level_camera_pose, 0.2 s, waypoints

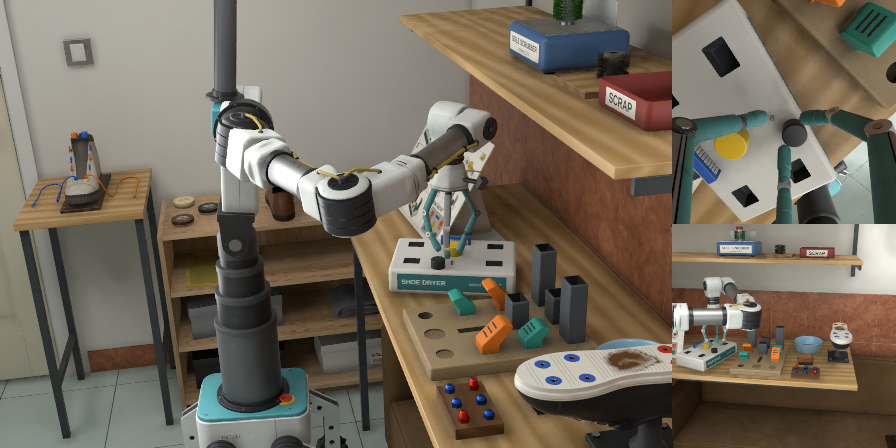R 206 781 1724, -2 100 -1, -95 -2 -32, 39, tips 0 -26 199, 22 13 199, -22 13 200. Base. Camera 888, -2 38 92, 100 5 0
R552695681498600499405498468039t500500500i500500500m500500500 B500500500

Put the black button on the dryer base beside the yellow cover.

R548694680498600499419497441045t500497500i503501500m497501500
